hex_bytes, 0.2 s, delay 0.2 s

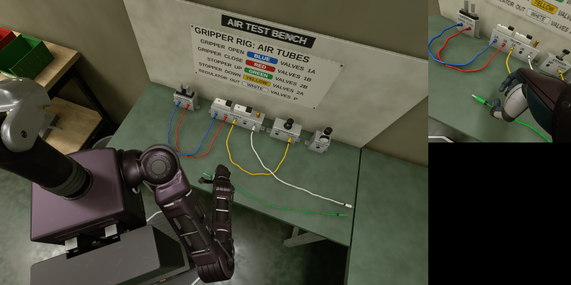R 7 983 355, -32 94 14, 40 0 91, 9, tips 14 24 91, 15 54 91, 6 36 62, -9 34 55, -18 33 50. Base. Camera 1046, 1 89 46, 100 -1 0

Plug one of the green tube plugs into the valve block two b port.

81880B8AF7F580581AE31800800800800800800800800800800800800800800800800800800
